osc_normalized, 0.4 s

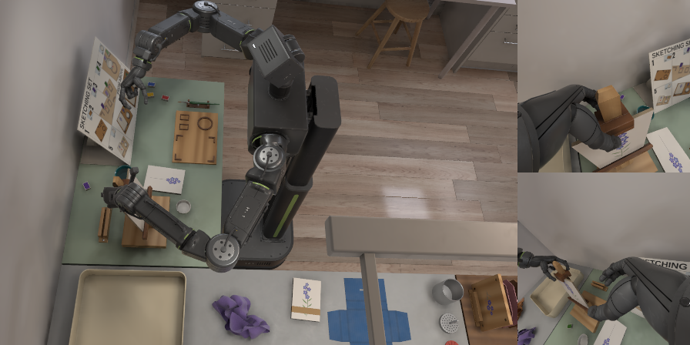R 496 -29 401, -35 78 -51, 94 25 -25, 45, tips 12 10 105, 20 68 105, 5 68 106, -8 34 55, -18 33 50. L 522 248 315, -20 -47 -86, -97 0 22, 54, tips 13 -6 105, 20 -73 105, 5 -73 105, -8 -34 55, -18 -33 49. Base. Camera 286 855 1712, -13 -44 -89, -99 1 14

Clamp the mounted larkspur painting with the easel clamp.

[0.000, 0.000, 0.000, 0.000, 0.000, 0.000, -0.12, 0.000, 0.000, 0.000, 0.000, 0.000, 0.000, 0.000, 0.000, 0.000, 0.000, 0.000, 0.000, 0.000, 0.000, 0.000, 0.013, 0.037, 0.067, 0.000, 0.000, 0.000, -0.94, 0.000, 0.085, -0.003, 0.000, -0.081, -0.003, 0.000, -0.091, 0.000, 0.000, 0.000, 0.000, 0.000, 0.000, 0.000, 0.000, 0.000, 0.000]
